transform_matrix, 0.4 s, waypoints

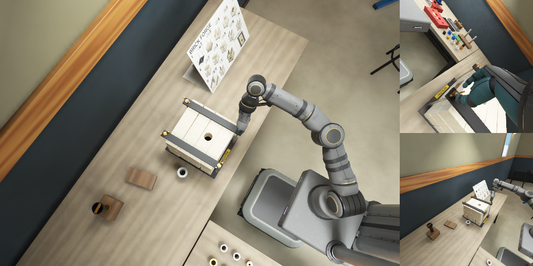R 528 -58 254, 0 0 -100, -13 99 0, 11, tips 13 22 105, 13 56 105, 5 36 63. Base. Camera 522 282 1243, 14 -23 -96, -86 -51 0
matrix: -0.991 -0.134 0.001 0.528 -0.134 0.991 0.005 -0.058 -0.001 0.005 -1.000 0.254; gripper: 0.011; thumb: 0.013 0.022 0.105; index: 0.013 0.056 0.105; middle: 0.005 0.036 0.063
base: 0.000 0.000 0.000

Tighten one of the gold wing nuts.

matrix: -0.993 -0.116 0.001 0.528 -0.116 0.993 0.004 -0.059 -0.001 0.004 -1.000 0.241; gripper: 0.007; thumb: 0.013 0.025 0.105; index: 0.013 0.055 0.105; middle: 0.005 0.036 0.062
